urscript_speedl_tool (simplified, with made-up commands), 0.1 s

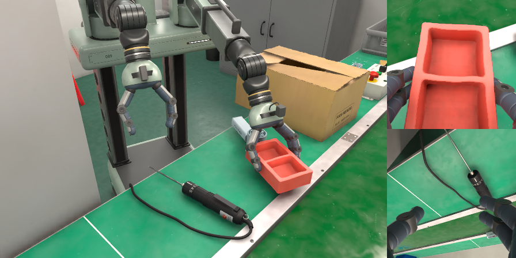R -105 393 645, 16 89 -44, 94 -1 33, 72, tips 0 -45 145, 12 44 147, -12 44 147. L 204 506 652, 23 79 -56, -93 1 -37, 89, tips 0 55 145, 12 -51 147, -12 -51 146. Camera 575, -1 53 85, 100 1 0

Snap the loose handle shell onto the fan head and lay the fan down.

right: speedl(in_tool([0.000, 0.000, 0.000, 0.00, 0.00, 0.00]), a=5)
right: rq_move(109)
right: set_thumb([0.000, 0.000, 0.000])
right: set_index([0.000, 0.000, 0.000])
right: set_middle([0.000, 0.000, 0.000])
left: speedl(in_tool([-0.099, 0.153, -0.070, 0.34, -0.11, -0.54]), a=5)
left: rq_move(107)
left: set_thumb([0.000, 0.000, 0.000])
left: set_index([0.000, 0.000, 0.000])
left: set_middle([0.000, 0.012, -0.001])
